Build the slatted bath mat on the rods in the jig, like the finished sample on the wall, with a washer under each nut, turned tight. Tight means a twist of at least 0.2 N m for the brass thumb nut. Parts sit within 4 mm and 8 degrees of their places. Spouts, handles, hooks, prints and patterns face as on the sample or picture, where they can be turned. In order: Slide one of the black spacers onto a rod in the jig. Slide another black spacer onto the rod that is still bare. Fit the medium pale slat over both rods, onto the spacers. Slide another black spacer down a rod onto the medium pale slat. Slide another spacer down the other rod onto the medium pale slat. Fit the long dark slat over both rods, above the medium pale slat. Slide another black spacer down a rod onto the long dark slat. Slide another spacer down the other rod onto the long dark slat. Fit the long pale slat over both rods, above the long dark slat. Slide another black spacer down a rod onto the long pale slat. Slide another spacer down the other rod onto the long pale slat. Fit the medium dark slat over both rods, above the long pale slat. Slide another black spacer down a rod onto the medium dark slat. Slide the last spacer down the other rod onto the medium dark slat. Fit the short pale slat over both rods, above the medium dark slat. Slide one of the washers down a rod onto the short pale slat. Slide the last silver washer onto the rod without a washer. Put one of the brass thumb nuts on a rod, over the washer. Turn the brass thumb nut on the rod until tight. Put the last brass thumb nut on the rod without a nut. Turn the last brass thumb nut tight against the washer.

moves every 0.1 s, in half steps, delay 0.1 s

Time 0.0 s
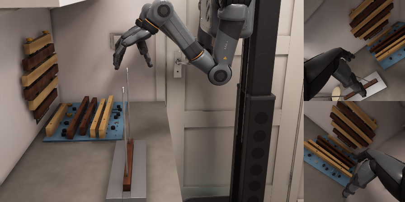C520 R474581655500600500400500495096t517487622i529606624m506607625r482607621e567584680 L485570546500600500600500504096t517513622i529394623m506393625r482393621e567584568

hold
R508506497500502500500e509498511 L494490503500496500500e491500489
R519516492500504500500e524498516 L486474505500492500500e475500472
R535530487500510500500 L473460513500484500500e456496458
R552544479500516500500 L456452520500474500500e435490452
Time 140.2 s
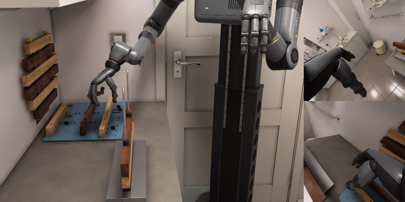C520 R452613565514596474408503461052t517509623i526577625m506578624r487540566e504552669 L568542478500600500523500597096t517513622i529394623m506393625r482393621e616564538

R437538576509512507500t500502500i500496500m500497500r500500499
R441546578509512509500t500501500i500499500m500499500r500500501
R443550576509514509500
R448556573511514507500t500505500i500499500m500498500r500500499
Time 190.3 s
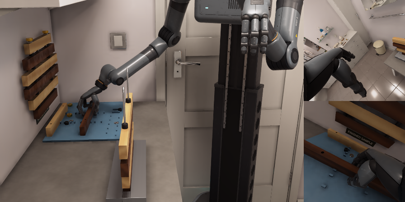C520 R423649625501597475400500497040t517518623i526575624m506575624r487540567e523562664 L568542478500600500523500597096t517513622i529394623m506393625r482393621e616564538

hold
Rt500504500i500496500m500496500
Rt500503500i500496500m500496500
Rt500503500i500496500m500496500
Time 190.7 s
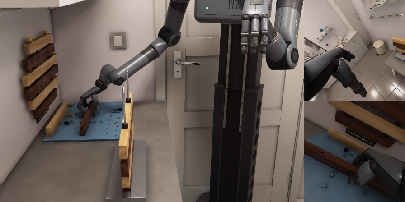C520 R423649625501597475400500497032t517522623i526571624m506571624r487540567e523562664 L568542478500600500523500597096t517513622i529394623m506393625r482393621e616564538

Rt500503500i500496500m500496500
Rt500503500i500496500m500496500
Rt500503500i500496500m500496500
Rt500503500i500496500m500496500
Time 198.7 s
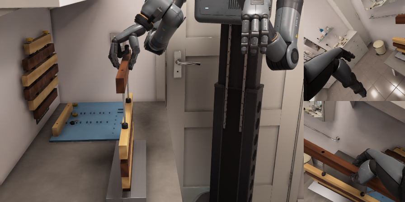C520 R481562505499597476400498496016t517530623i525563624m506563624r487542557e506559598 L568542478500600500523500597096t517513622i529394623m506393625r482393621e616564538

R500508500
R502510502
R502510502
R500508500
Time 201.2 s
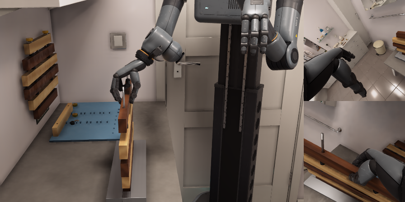C520 R480591505499597476400498496017t517530623i525563625m506563625r487542557e509564606 L568542478500600500523500597096t517513622i529394623m506393625r482393621e616564538

R502504500t500499500i500502500m500502500
Rt500499499m500502499
Rt500498500i500502500m500502500
Rt500493500i501507500m500507500r500499503
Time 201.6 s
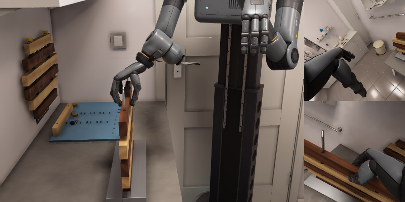C520 R481592505498597476400497496021t517527623i525566625m506565625r487542557e509564607 L568542478500600500523500597096t517513622i529394623m506393625r482393621e616564538

Rt500488500i501512500m500512500r500499505
Rt500488500i501512500m500513500r500499505
Rr500499506
hold
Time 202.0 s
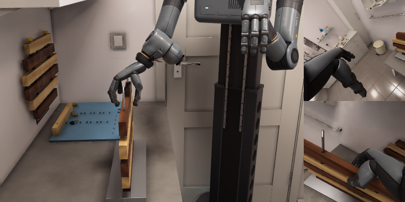C520 R481592505499597476400497496046t517516623i526578625m506578625r487541562e509564607 L568542478500600500523500597096t517513622i529394623m506393625r482393621e616564538

Rm500501500r500500503
R500494502i500501500
R500482502r500500501
R500468500
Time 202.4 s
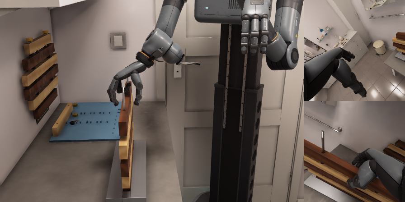C520 R481591505499597476400497496050t517513623i527580625m506580625r487540566e509564607 L568542478500600500523500597096t517513622i529394623m506393625r482393621e616564538

R500456500
R500456500
R500468500
R500482502
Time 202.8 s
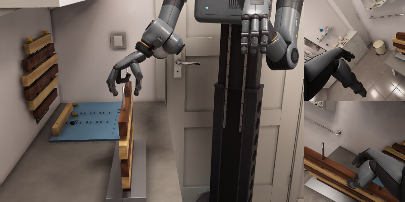C520 R481582505499597476400497496050t517513623i527580625m506580625r487540566e509563605 L568542478500600500523500597096t517513622i529394623m506393625r482393621e616564538

R500492502
R500498500
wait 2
Rt500499500i500501500m500499500
Rt500494501i501508501m500489495
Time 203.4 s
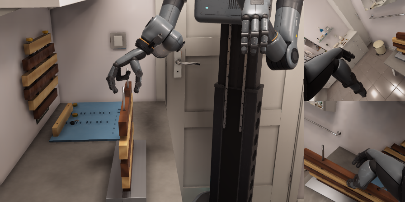C520 R481581505499597476400497496050t517513623i527580625m506580625r487540566e509563604 L568542478500600500523500597096t517513622i529394623m506393625r482393621e616564538

Rt500485501i501516501m500474481
Rt500480499i502521499m500468463
Rt500482498i501514499m500477460
Rt500488498i501509498m500490472
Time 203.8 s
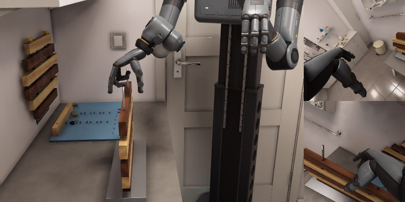C520 R481581505499597476400497496061t517496624i528600625m506549596r487540566e509563604 L568542478500600500523500597096t517513622i529394623m506393625r482393621e616564538

Rm500499488
Rm500500495
hold
R493500507500502500500t500505501i499491501
R480498518500504500500t500511501i498485501e487500513
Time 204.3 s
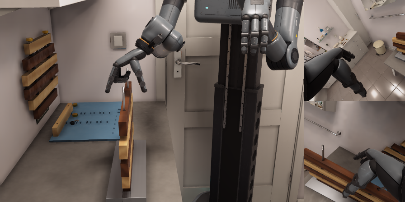C520 R481581505499597476400497496070t516488622i529605624m506544575r487540566e509563604 L568542478500600500523500597096t517513622i529394623m506393625r482393621e616564538

R461498536502508500500t500511501i498486500
R441502554502514498500t500513500i499488500
R430502567504518498500t500513500i499488500
R427502575506520499500t500513500i499487500
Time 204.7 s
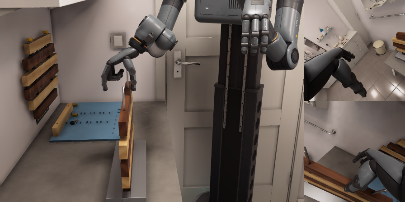C520 R472581512498597477400498502049t517501623i527588625m506544575r487540566e506563609 L568542478500600500523500597096t517513622i529394623m506393625r482393621e616564538

R429502579506524499500t500513500i499488500e484500540
R433506582506530499500t500511500i499490500e485500537
R438508586506528499500t500509500i499495500
R444510590506524499500t500507500i500497500
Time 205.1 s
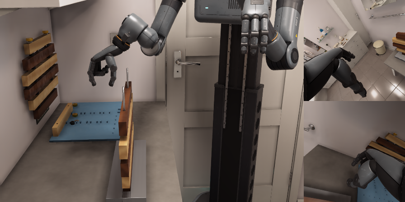C520 R457582530495598481402499521025t517516623i526572625m506544575r487540566e503564618 L568542478500600500523500597096t517513622i529394623m506393625r482393621e616564538

R459514596506522499500t500502500i499493499m500500499
R475520601506522501500t500499500i500499500m500499500
R491526601506522501500t500501500i500498500e518506565
R505530600506522499500t500502500i500503500e526506568
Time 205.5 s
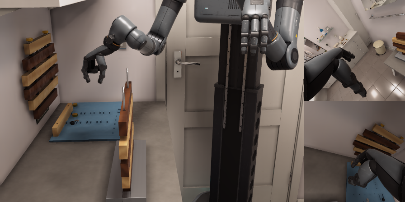C520 R447585551492599486407498537017t517521623i525567624m506544574r487540566e505565629 L568542478500600500523500597096t517513622i529394623m506393625r482393621e616564538

R513534599506522499500e536506567
R515540599504520500500m500501500e542504566
R515542597504520500500e544500564
R515544597506526499500e543498554
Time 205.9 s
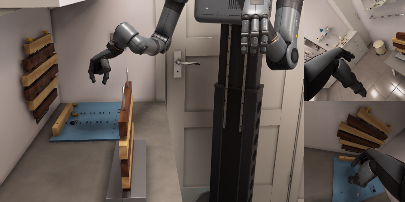C520 R449593574491599491415497552017t517523624i526569624m506543575r487540566e512567645 L568542478500600500523500597096t517513622i529394623m506393625r482393621e616564538

R515546595508530497500e542496544
R515546595508530497500
R517546595508530499500
R517548593508530499500
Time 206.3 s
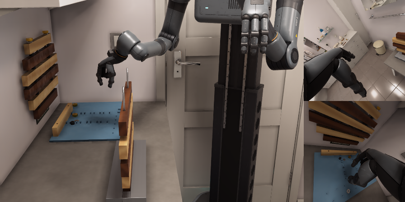C520 R452603595491600497427495569017t517523624i526569624m506544575r487540566e522566656 L568542478500600500523500597096t517513622i529394623m506393625r482393621e616564538

R515550593508528499500e537490533
R515548595506524499500e533488535
R515548595506524499500e535488531
R515550593506524499500e532486525
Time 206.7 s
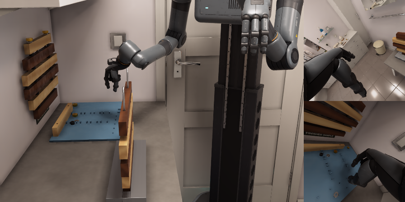C520 R455614616492600504443492582017t517523624i526569624m506544575r487540566e531564663 L568542478500600500523500597096t517513622i529394623m506393625r482393621e616564538

R515550593504522500500e530486523
R515550593504520500500e528486524
R515548593506520499500e524488520
R515548595506518497500e522488516
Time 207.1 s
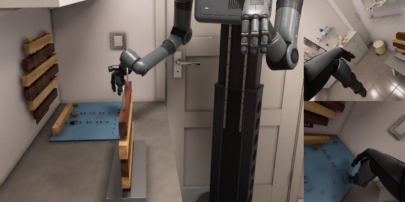C520 R458625637493599508458490590017t517523624i526569624m506544575r487540566e538561669 L568542478500600500523500597096t517513622i529394623m506393625r482393621e616564538

R514554587504516498500e515490513
R513560573502514500500e507496505
R509556551502508500500e500502498
R504544524502504500500e495504494
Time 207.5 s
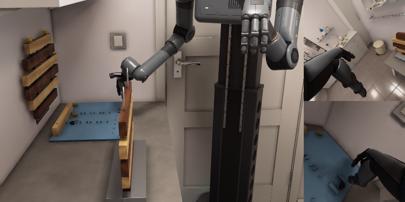C520 R461637656496599512470487595017t517523624i526569624m506544575r487540566e542559671 L568542478500600500523500597096t517513622i529394623m506393625r482393621e616564538

R501528506
R500512500
hold
R500500500
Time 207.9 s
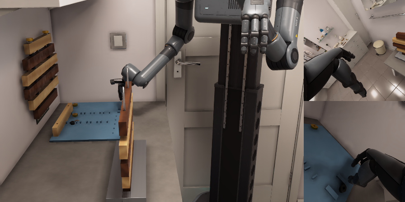C520 R462644660496599513472487595017t517523624i526569624m506544575r487540566e541560670 L568542478500600500523500597096t517513622i529394623m506393625r482393621e616564538

hold
hold
hold
R500512500
R500522500
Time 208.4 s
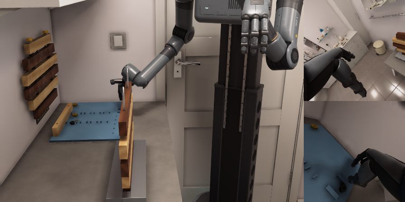C520 R462645660496599513472487595017t517523624i526569624m506544575r487540566e541560670 L568542478500600500523500597096t517513622i529394623m506393625r482393621e616564538

R502522498
R502518496
R501510492
R503502488
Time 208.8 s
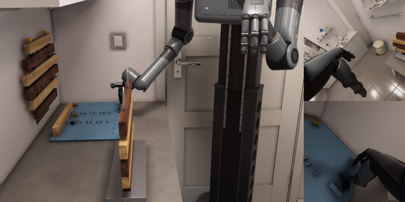C520 R462649659496599513472486595017t517523623i526569624m506544575r487540566e539561668 L568542478500600500523500597096t517513622i529394623m506393625r482393621e616564538

R505500486
R505500486
hold
R502500498
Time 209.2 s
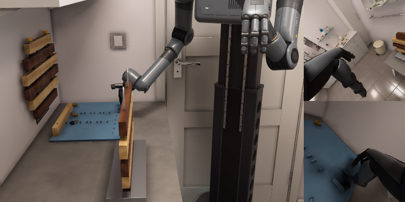C520 R463649656496599513472487595016t517524623i526569624m506544575r487540566e540562667 L568542478500600500523500597096t517513622i529394623m506393625r482393621e616564538

hold
R500500500
R500498500
R500488500500498500500
R502478500502494498500
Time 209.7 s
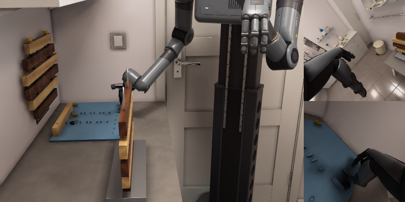C520 R463649656496599513472487595017t517524623i526569624m506544575r487540566e540562667 L568542478500600500523500597096t517513622i529394623m506393625r482393621e616564538

R503480494505486491500
R503490486509478487500
R503496484511474485500
R503498484510472483500
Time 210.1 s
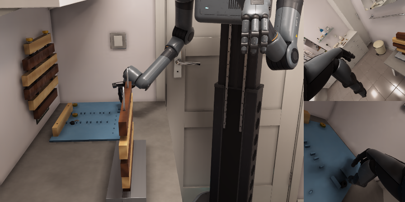C520 R464645655500599516461485591017t517524623i526569624m506544575r487540566e540560669 L568542478500600500523500597096t517513622i529394623m506393625r482393621e616564538

R503498484510472483500e479492512
R503498486510472483500
R503500486510472483500
R503500484508474483500
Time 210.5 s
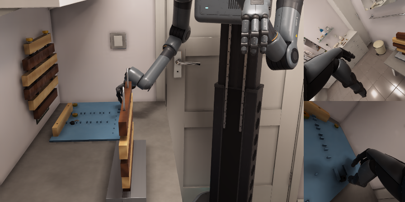C520 R465645652508596526441484579017t517524623i526569624m506544575r487540566e536559671 L568542478500600500523500597096t517513622i529394623m506393625r482393621e616564538

R503498484508474483500
R505498484510476483500
R505500486507482489500
R501502492503488494500
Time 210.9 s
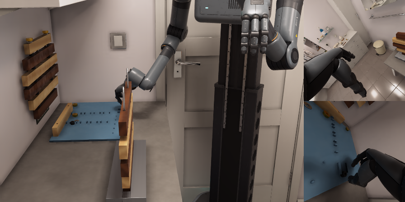C520 R466645648514592536424487564017t517524623i526569624m506544575r487540566e533558672 L568542478500600500523500597096t517513622i529394623m506393625r482393621e616564538

R502502496502494496500
R502502496502498498500
hold
R500500500
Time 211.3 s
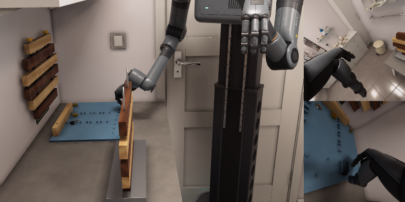C520 R466645647515591539420488559017t517524623i526569624m506544575r487540566e531558672 L568542478500600500523500597096t517513622i529394623m506393625r482393621e616564538

hold
hold
R500512500498500498500
R500524500
R500528500
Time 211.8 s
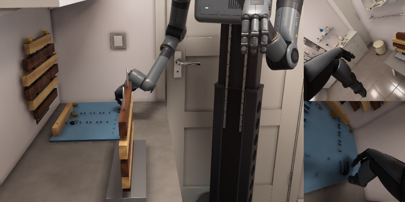C520 R466646647516591538420489559017t517524623i526569624m506544575r487540566e531559671 L568542478500600500523500597096t517513622i529394623m506393625r482393621e616564538

R500524500
R500514500
hold
hold
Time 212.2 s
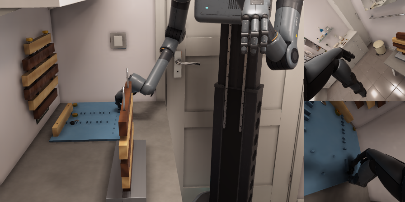C520 R466651647516591538420489559017t517524623i526569624m506544575r487540566e531560669 L568542478500600500523500597096t517513622i529394623m506393625r482393621e616564538

Rt500502500i500499500
Rt500505500i500497500
hold
Rt500504500i500497500
Rt500503500i500497500
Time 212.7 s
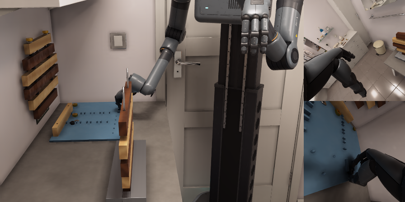C520 R466651647516591538420489559012t517527623i525567624m506544575r487540566e531560669 L568542478500600500523500597096t517513622i529394623m506393625r482393621e616564538

Rt500503500i500497500
Rt500504500i500497500
Rt500504500i500497500
Rt500504500i500496500
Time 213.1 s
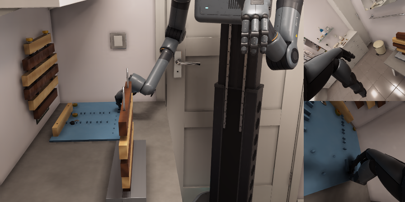C520 R466651647516591538420489559006t517531623i525564625m506544575r487540566e531560669 L568542478500600500523500597096t517513622i529394623m506393625r482393621e616564538

Rt500501500i500499500
Rt501504499i500496499m500500497r500500498
Rr500500497
Rt501506498i500494498m500500497
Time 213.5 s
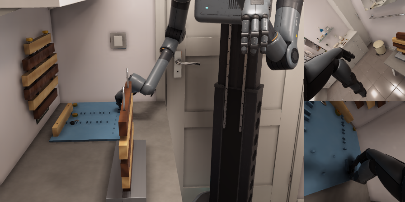C520 R466651647516591538420489559004t517533624i525563625m506544573r487540565e530560669 L568542478500600500523500597096t517513622i529394623m506393625r482393621e616564538

Rm500500497r500500497
Rm500500497r500500497
Rm500500497
hold
R500498500m500500498r500501498
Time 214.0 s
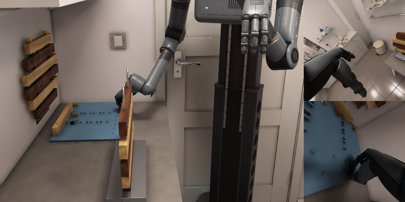C520 R466651647516591538420489559004t517533623i525562625m506544569r487540561e530560669 L568542478500600500523500597096t517513622i529394623m506393625r482393621e616564538

R500482500
R500462498500498500500e502488520
R499438486500496500500e502484526
R497422468500492500500e502486522
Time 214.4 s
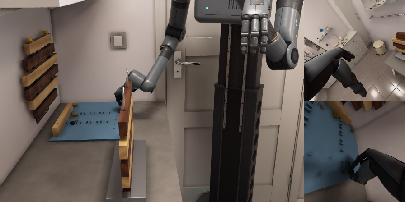C520 R466645646516591538420489558004t517533623i525562625m506544567r487541559e531559671 L568542478500600500523500597096t517513622i529394623m506393625r482393621e616564538

R495418446500486500500e495492511
R493424426502480500500e484498499
R490428417502474500500
R488428417500472500500
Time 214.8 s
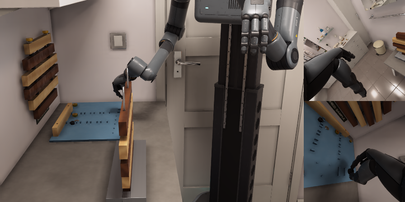C520 R465628633510591540413489548004t516533623i525562625m506544567r487541559e530557674 L568542478500600500523500597096t517513622i529394623m506393625r482393621e616564538

R491430419500472498500
R491428419500472500500
R492428418500470500500e458504482
R492430416500468500500e454502480
